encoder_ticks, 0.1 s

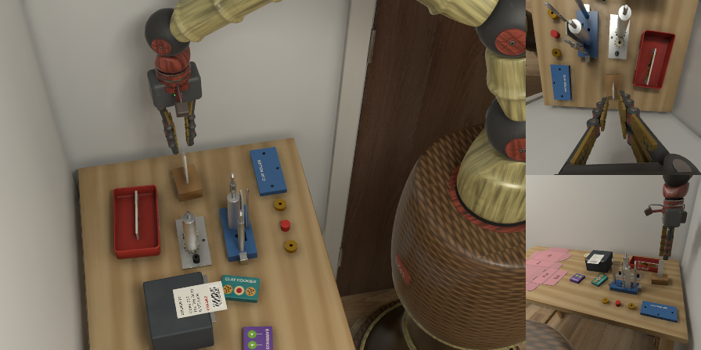R joints 33 18 39 73 0 50 59, 553 -340 147, 0 0 -100, 100 -4 0, 20. Torso joints 249. Camera 749 713 1359, -21 -59 -78, -95 32 0
2425,2247,2495,2882,2050,2617,2717,20,249

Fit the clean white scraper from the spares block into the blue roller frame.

2424,2245,2495,2883,2050,2617,2718,20,249
